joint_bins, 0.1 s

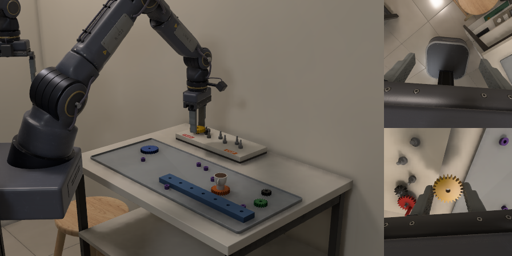R joints 33 34 -17 83 -6 49 75, 392 -557 87, -1 1 -100, -88 47 1, 50. L joints -34 33 -6 91 -16 67 37, 445 27 242, 0 0 -100, 0 -100 0, 110. Torso joints 539. Base. Camera -1173 -498 615, 95 -2 -32, -3 -100 -1

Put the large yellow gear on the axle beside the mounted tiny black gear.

130 137 126 109 133 138 137 94 128 128 128 128 128 128 128 255 128 128 128 128
